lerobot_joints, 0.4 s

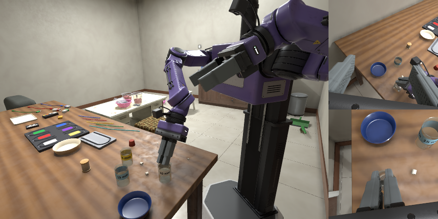R joints 97 -17 63 68 63 49 46, 521 236 856, 44 37 -82, 64 -77 0, 10. L joints 112 112 92 143 62 63 4, 450 344 1118, 85 -16 -50, -23 -97 -8, 94. Torso joints 717. Camera 622 683 1180, -23 -92 -32, -96 26 -5
{"right_j1.pos": 97.2, "right_j2.pos": -16.6, "right_j3.pos": 62.8, "right_j4.pos": 67.7, "right_j5.pos": 63.3, "right_j6.pos": 49.3, "right_j7.pos": 45.6, "right_grip.pos": 10, "left_j1.pos": 111.7, "left_j2.pos": 111.8, "left_j3.pos": 92.0, "left_j4.pos": 143.1, "left_j5.pos": 61.6, "left_j6.pos": 63.3, "left_j7.pos": 4.2, "left_grip.pos": 100, "t1.pos": 717.1}

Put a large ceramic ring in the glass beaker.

{"right_j1.pos": 97.1, "right_j2.pos": -16.7, "right_j3.pos": 62.7, "right_j4.pos": 67.5, "right_j5.pos": 63.3, "right_j6.pos": 49.3, "right_j7.pos": 45.6, "right_grip.pos": 26, "left_j1.pos": 111.7, "left_j2.pos": 111.8, "left_j3.pos": 92.0, "left_j4.pos": 143.2, "left_j5.pos": 61.6, "left_j6.pos": 63.3, "left_j7.pos": 4.2, "left_grip.pos": 100, "t1.pos": 717.1}
